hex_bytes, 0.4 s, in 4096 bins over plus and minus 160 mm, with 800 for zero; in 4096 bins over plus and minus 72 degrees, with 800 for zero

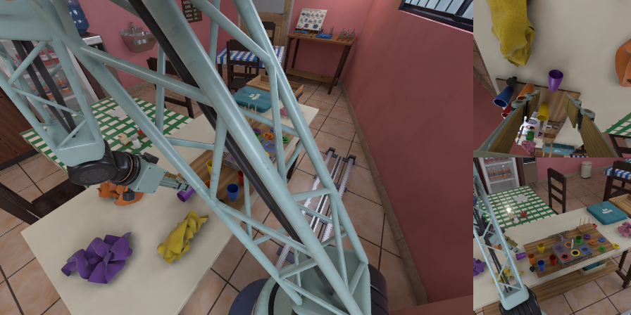R -231 575 447, 29 83 47, -85 0 52, 67. Base. Head -22 44. Camera 700, 0 70 71, 100 0 0

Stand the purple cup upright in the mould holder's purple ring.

99A81F92C8017F480F9E7800800800800800
